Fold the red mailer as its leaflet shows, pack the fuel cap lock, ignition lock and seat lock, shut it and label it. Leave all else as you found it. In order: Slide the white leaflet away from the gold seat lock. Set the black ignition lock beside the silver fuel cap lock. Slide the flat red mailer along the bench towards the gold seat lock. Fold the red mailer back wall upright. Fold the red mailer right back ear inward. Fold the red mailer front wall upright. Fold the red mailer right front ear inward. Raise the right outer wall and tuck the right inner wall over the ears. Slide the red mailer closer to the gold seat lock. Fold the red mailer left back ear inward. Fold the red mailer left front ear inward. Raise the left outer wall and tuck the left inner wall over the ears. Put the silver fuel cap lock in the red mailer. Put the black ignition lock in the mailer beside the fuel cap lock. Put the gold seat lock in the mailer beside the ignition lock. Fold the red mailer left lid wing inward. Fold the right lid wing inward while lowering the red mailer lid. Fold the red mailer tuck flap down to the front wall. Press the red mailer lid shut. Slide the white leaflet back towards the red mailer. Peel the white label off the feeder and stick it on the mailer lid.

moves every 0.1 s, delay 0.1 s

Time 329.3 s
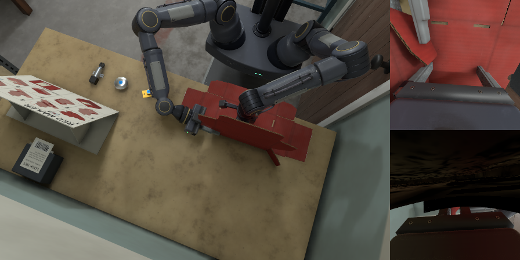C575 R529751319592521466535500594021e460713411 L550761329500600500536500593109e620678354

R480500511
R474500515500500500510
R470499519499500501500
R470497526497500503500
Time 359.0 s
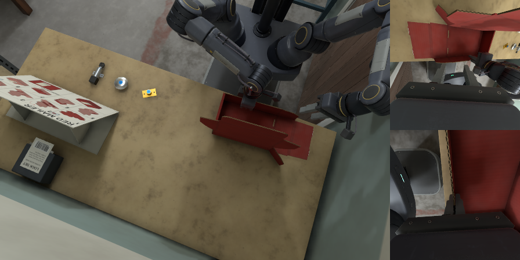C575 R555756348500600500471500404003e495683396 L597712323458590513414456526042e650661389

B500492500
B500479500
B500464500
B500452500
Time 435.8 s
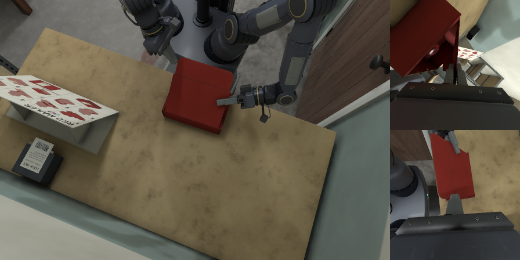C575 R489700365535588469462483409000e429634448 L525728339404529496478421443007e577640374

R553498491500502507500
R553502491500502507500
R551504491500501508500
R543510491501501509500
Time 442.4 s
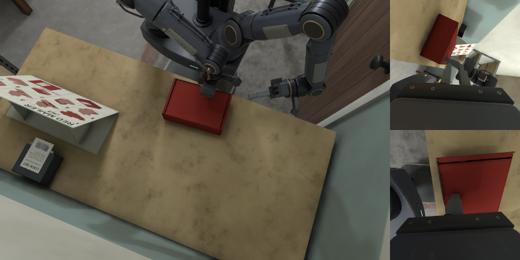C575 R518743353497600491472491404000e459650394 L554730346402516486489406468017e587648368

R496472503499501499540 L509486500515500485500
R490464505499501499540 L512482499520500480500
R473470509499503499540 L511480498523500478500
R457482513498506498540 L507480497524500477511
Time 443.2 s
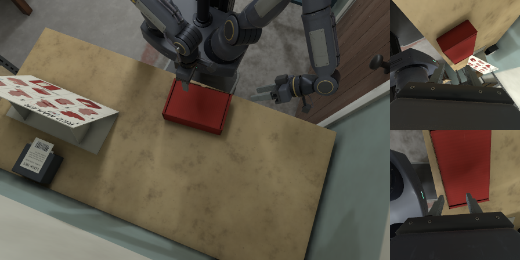C575 R493728360502599487460489409054e436638418 L553718342425565512451456425050e574633394

R446495517498508497500 L444499488512497496500
R446494517498508497500 L444500488512497497500
R445494517497507497500 L443500489512497497500
R446495516497507497500 L443500488512497497500
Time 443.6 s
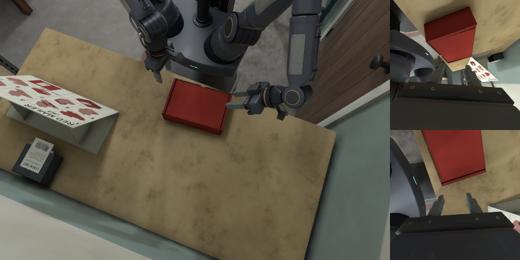C575 R473726366505599484451488414054e429635434 L533718337428566521451473418050e574634389

R446495517498508497500 L444499488512497497500
R446494517498508498500 L444500487513497497500
R447494517497508498500 L444500488512497498500
R446495517497508497500 L443500487512497498500
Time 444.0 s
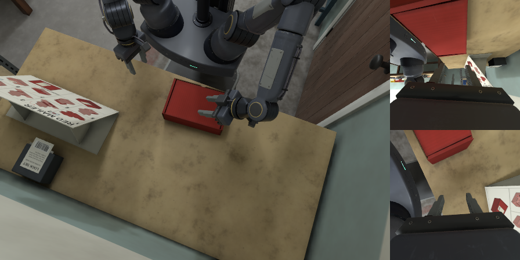C575 R450724373507597479441487420054e428634454 L509718332431566531452491413050e571637376

R445495517497507497500 L444500488512497497500
R445494516498507497500 L444500487513497497500
R446494517498507497500 L444500488512497497500
R447494517497508497500 L445500488512497497500
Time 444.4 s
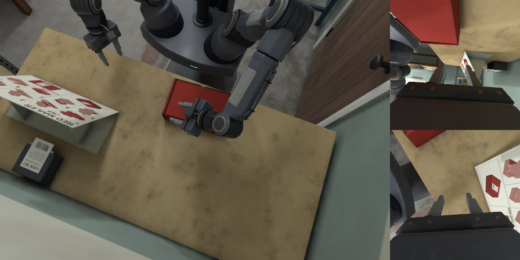C575 R426722380510596474432487428054e434633465 L485718326433563540455509411050e561643360

R447495517497508497500 L444500487512497497500
R451495515498507498500 L446500487512497497500
R461496512499505499500 L446500487512497497500
R474497509499503499500 L446500487512498497500
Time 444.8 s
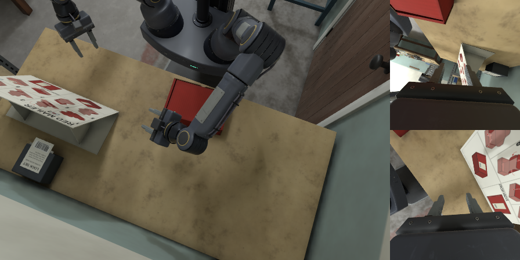C575 R404720386511594469424488437054e435633466 L461718320435558548460527413050e545652347

R487499505499502499500 L445500487512498497500
L447500488511497497500
L459500491509497498500
L475500494506498499500
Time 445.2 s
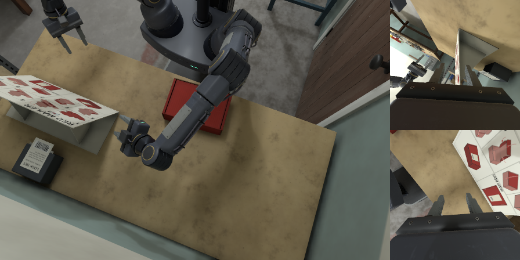C575 R396719389511594467421488439054e434633465 L437718315436552556464544418050e525667338

L489499497
hold
hold
hold
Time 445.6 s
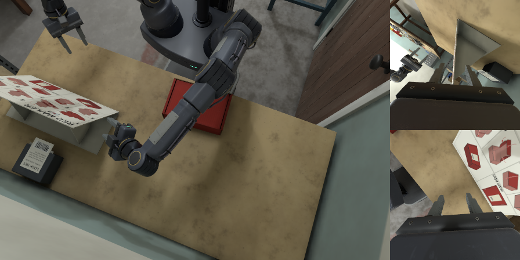C575 R397719389511594467421488439054e434633465 L430718313436550558466549420050e519673337

R501499500
hold
R502499500 L502499500
R503499500 L502499499
R502499500
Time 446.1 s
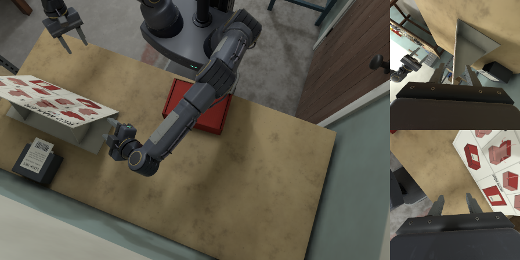C575 R397719388511594467421488439054e434633465 L430718313436550558466549420050e519673337

hold
hold
L497502504
L493505508
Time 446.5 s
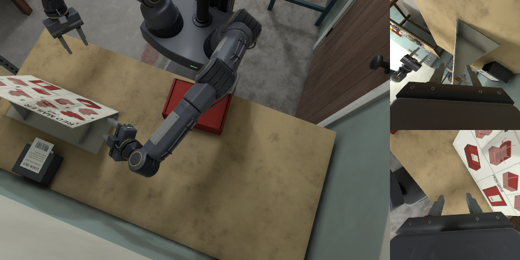C575 R397719388511594467421488439054e434633465 L430718313436550558466549420050e519674337

L487510514
L483513518
L481515520
L480516520
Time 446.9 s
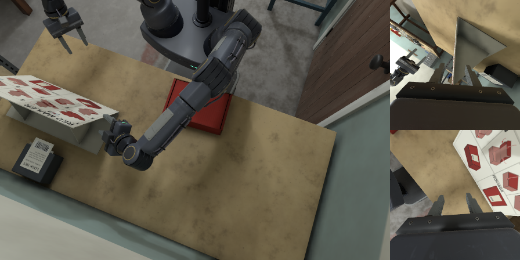C575 R397719388511594467421488439054e434633465 L423724320436550558466549420050e515674338

L480516519
L481515519
L486511514
L491507510
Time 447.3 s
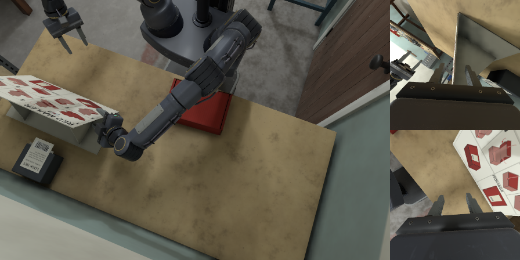C575 R397719388511594467421488439054e434633465 L415730326436550558466549420050e511675339

L496503505
hold
hold
L501499501500500500493
hold
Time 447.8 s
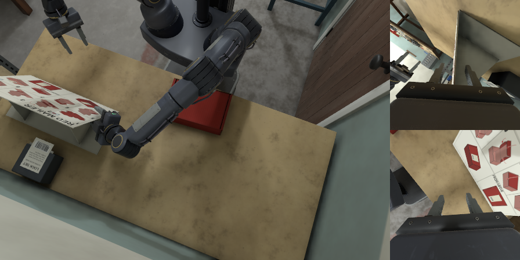C575 R397719388511594467421488439054e434633465 L413731328436550558466549420050e510676340

hold
L502499500500500500493
hold
L501499500500500500493
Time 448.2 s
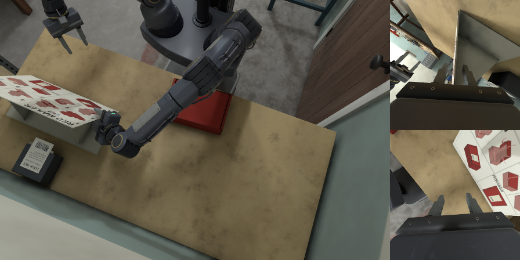C575 R397719388511594467421488439054e434633465 L413731328436550558466549420036e509676340

hold
L501499501500500500493
hold
L501499501500500500493
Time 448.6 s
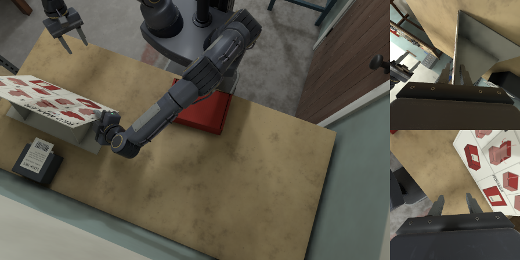C575 R397719388511594467421488439054e434633465 L413731328436550558466549420022e509676340

hold
L501499500500500500494
hold
L502499501500500500497
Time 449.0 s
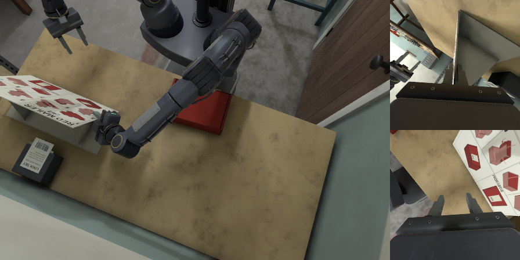C575 R397719388511594467421488439054e434633465 L413731328436550558466549420008e509676340

hold
L501500500500500501497
L501500500
hold
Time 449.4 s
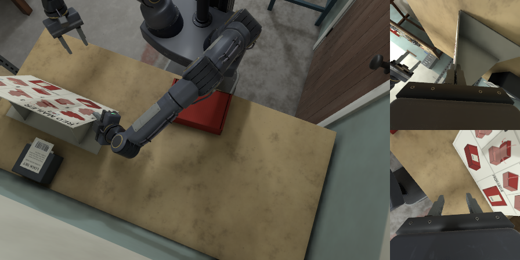C575 R397719388511594467421488439054e434633465 L413731328436550558466550420003e509676340

L501500500499500500504
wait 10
L505500499
L509500497
L517500494
L522500492499500501500
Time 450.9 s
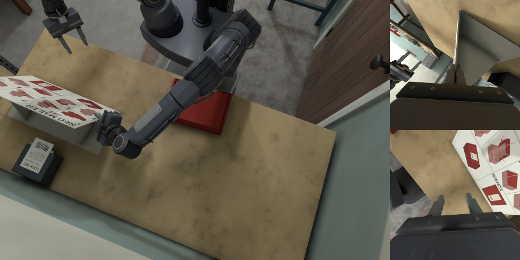C575 R397719388511594467421488439054e434633465 L416731327436550558466550420003e512675339

L525500491
L525499491
L525499491
L525499491
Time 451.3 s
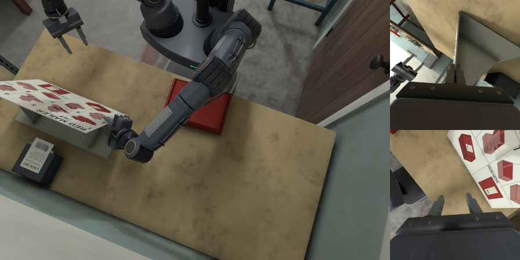C575 R397719388511594467421488439054e434633465 L425731324436550558466550420003e517673338

L525499491
L524499491
L524499491
L524499492
